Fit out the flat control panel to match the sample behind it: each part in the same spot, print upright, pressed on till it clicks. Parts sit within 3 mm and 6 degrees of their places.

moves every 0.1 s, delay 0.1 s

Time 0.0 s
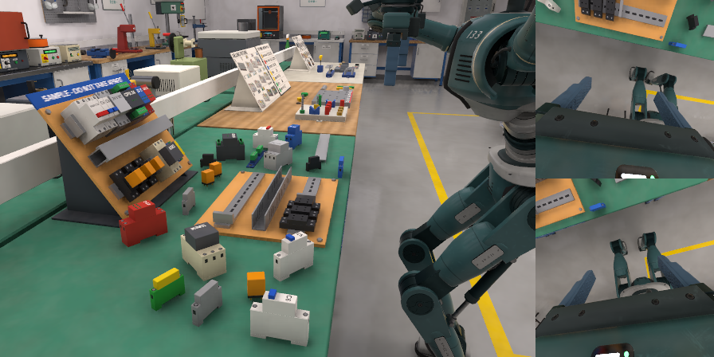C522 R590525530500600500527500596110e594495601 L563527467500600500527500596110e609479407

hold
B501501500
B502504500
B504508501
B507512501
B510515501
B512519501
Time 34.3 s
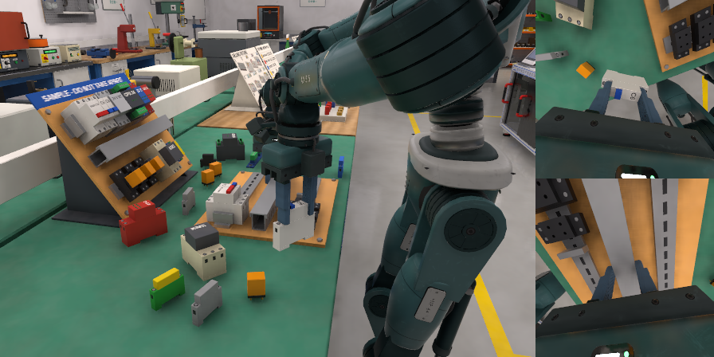C522 R507590479499600500403499523036e531516548 L512574402500600500578500563044e531500331

hold
hold
R500499501500500500514 L500495502500498500500
R500499501500500500505 L498489506500494500500
R500500500 L493479515500485500500
R500501500 L488472524500474500500
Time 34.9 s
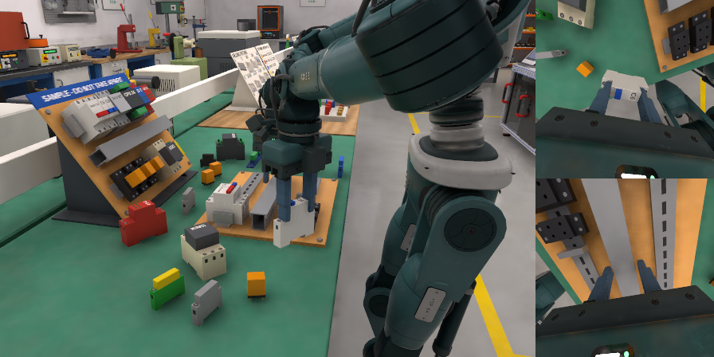C522 R506590480499600500403499523048e531515549 L512572403500600500575500566044e530500332

R501497500 L482476533500464500500
R501490502500499500508 L479485539500458500500
R500476509500495500500e499483512 L478493543500455501500e464523540
R500466518500490500500e502476520 L478497543500454501500
R502466532500482500500e510472530 L478499543500453501500
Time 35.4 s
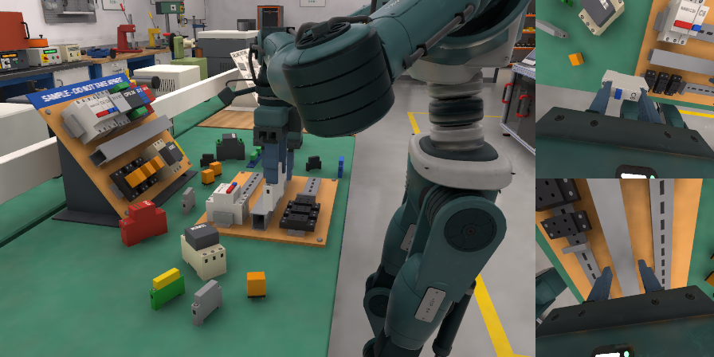C522 R507585481499600500402499520050e531512551 L503562421500600500520500598044e514510346

R503475544500476499500 L478499543500453501500
R503486552500472499500 L478500544500453501500
R503495555500469499500 L477500543501454501500e483512545
R503499556500468499500 L478500542501454501500e483502542
R503500555500468499500 L478502541500455501500e486501541
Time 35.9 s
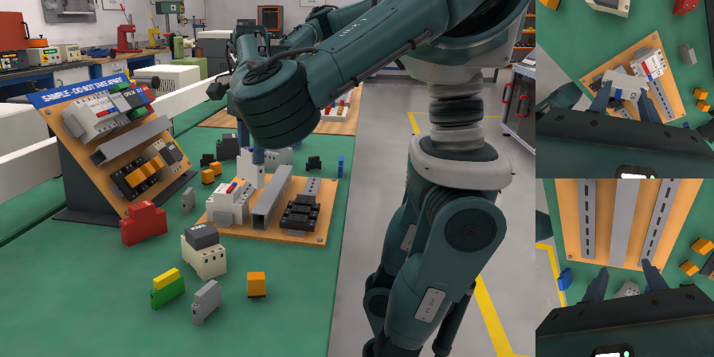C522 R508574504500600500403499476058e543500569 L491562444500600499439501579044e502519371

R503500555500469500500 L481510537500460501500e492506538
R503500554500470500500 L485518530500468501500
R503502548501473500500 L490529518501480501500
R502503538501478500500 L495537509501490501500
R501507524500485500500 L498537503501496500500
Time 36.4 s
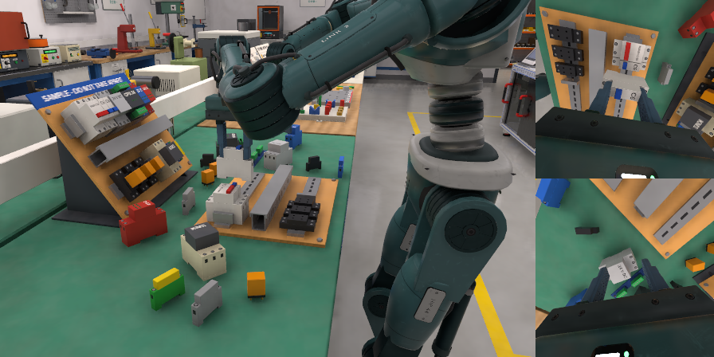C522 R509574533500600500429500429058e561493582 L482569461500600498404501527044e499523389

R500510513500492500500 L499532500
R500510505 L499521499
R500506501 L500511499
hold
hold
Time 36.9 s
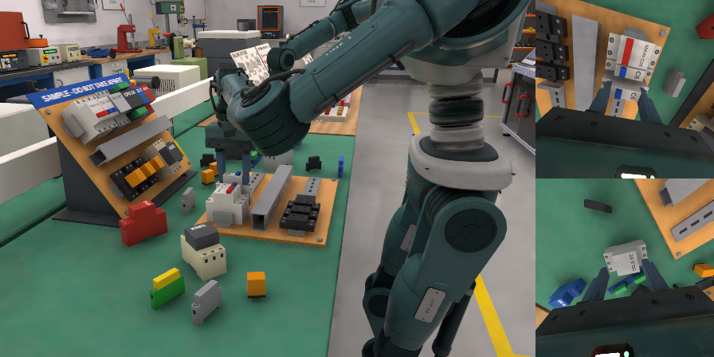C522 R509578540500600500440500420058e564494583 L482583462500600499403500524044e502528390

L500500500
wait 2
R498507499 L500500497
R497514499500499500500 L499501495
R497520499e490505495 L498502494
R498520500500499500500 L499503495
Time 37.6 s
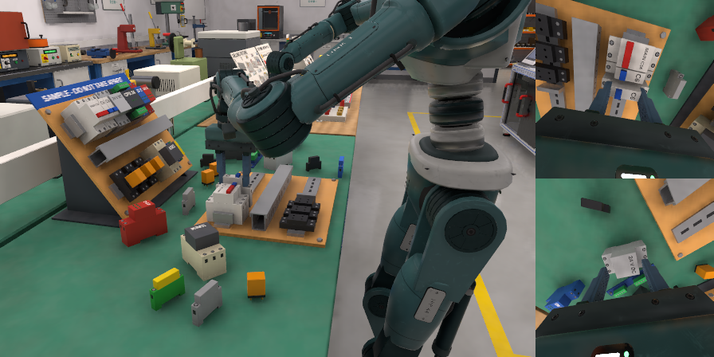C522 R509581539500600500441500420058e563495582 L482584460500600499403500524044e503528389

R499516500 L500503497
R500511500500500500477 L500503499
L500505500
R500502500 L500508500
L500511500
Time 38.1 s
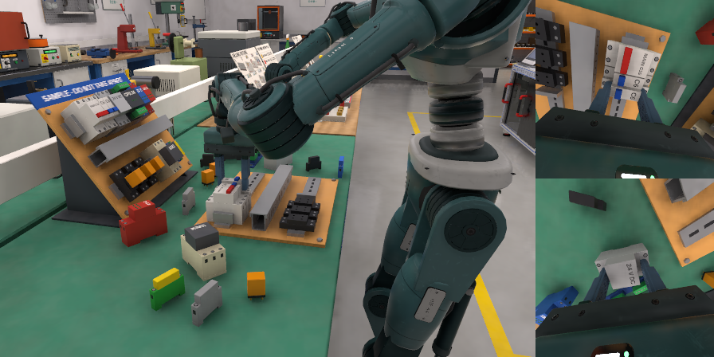C522 R508588539500600500441500419050e560497581 L481585459500600499403500524044e503529388

L500513500
L500512500
R500501500 L500512499
hold
hold
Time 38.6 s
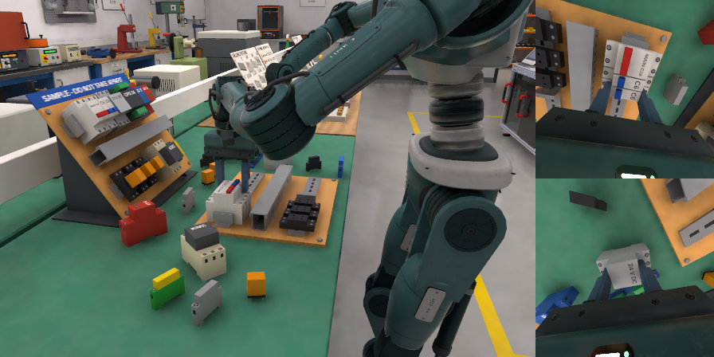C522 R508588539500600500441500419044e560497581 L481587459500600499403500524044e504529388

hold
R500495500 L500507499
R500488500 L500503499
R498476500 L500500499
R499468500 L500498500
R499469500
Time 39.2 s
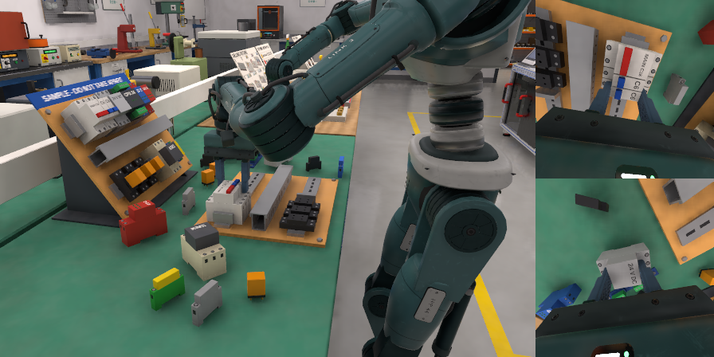C522 R508583539500600500441500419044e562495582 L481587459500600499403500524044e504529388

R500476500
R499487500
R500496500
hold
hold
